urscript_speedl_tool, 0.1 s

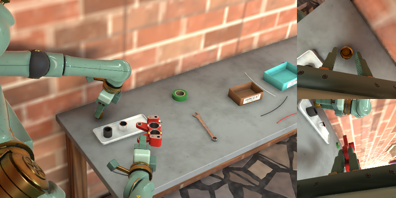R 35 946 1056, 4 0 100, 0 -100 0, 12. L -122 1039 1324, -33 94 10, 30 0 96, 44. Camera 1071, 3 59 80, 100 -6 0

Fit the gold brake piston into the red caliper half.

speedl(in_tool([0.000, 0.000, 0.000, 0.00, 0.00, 0.00]), a=5) # right
rq_move(254) # right
speedl(in_tool([0.000, 0.000, 0.000, 0.00, 0.00, 0.00]), a=5) # left
rq_move(153) # left
